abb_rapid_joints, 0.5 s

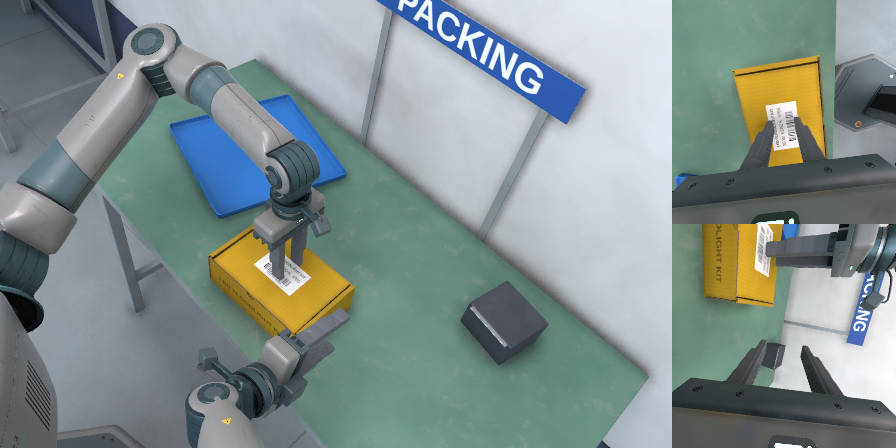R joints 122 21 -115 136 22 -62 23, 577 74 993, 75 56 -35, 28 21 94, 64. L joints 123 50 -111 114 110 -84 5, 536 267 918, 2 -3 -100, -82 -58 0, 38. Torso joints 521. Base. Camera 395 -356 1827, 22 60 -77, 97 -20 12
T_ROB_R: MoveAbsJ [121.9,21.3,-114.8,136.5,22.5,-62.2,22.8], vmax, fine, tool0;
T_ROB_R: g_MoveTo 64.0;
T_ROB_L: MoveAbsJ [122.8,50.0,-110.9,113.9,110.3,-84.4,4.8], vmax, fine, tool0;
T_ROB_L: g_MoveTo 38.0;
Set_torso [521.2];
Set_base [0.0,0.0,0.0];

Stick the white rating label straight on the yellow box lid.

T_ROB_R: MoveAbsJ [121.9,21.3,-114.8,136.4,22.5,-62.1,22.7], vmax, fine, tool0;
T_ROB_L: MoveAbsJ [131.7,68.4,-106.8,119.1,114.7,-88.8,-3.5], vmax, fine, tool0;
T_ROB_L: g_MoveTo 64.0;
Set_base [-0.3,0.1,0.0];
